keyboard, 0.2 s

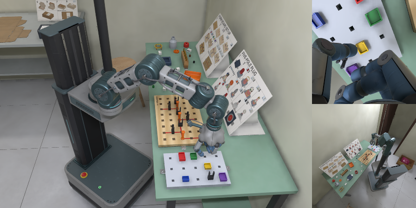R 230 921 731, 0 100 0, 94 0 35, 38, tips 0 -29 157, -15 0 129, 0 28 158, 23 0 97. Base. Camera 1042, 0 66 75, 100 -1 0

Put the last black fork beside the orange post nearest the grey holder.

> d8 f14 s41 e10 x1
